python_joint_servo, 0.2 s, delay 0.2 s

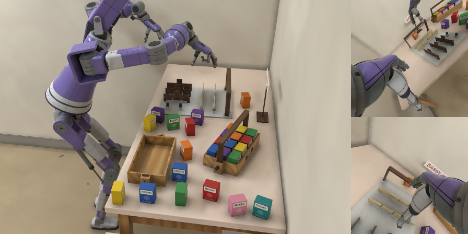R joints 127 11 -91 78 65 -84 77, 615 26 224, 0 0 -100, 99 -15 0, 96, tips 15 -12 123, 24 105 124, 6 106 125, -10 40 66. L joints 98 113 -59 131 106 -60 -2, 343 362 226, 0 0 -100, -92 39 0, 96, tips 15 12 123, 21 -106 124, 4 -106 125, -13 -107 122. Torso joints 434. Base. Camera 403 -1853 1064, 3 85 -53, 100 -3 0
right.servo_j([2.215, 0.200, -1.595, 1.362, 1.130, -1.462, 1.337])
right.gripper.move(0.096)
right.move_thumb(0.015, -0.012, 0.123)
right.move_index(0.024, 0.105, 0.124)
right.move_middle(0.006, 0.106, 0.125)
right.move_ring(-0.010, 0.040, 0.066)
left.servo_j([1.717, 1.964, -1.034, 2.280, 1.849, -1.044, -0.043])
left.gripper.move(0.096)
left.move_thumb(0.015, 0.012, 0.123)
left.move_index(0.021, -0.106, 0.124)
left.move_middle(0.004, -0.106, 0.125)
left.move_ring(-0.013, -0.107, 0.122)
torso.move(0.434)
base.move(0.000, 0.000, 0.000)

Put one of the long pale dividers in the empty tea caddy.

right.servo_j([2.173, 0.208, -1.611, 1.381, 1.093, -1.440, 1.362])
right.gripper.move(0.095)
right.move_thumb(0.015, -0.007, 0.124)
right.move_index(0.024, 0.096, 0.125)
right.move_middle(0.006, 0.100, 0.125)
left.servo_j([1.715, 1.962, -1.034, 2.279, 1.848, -1.044, -0.042])
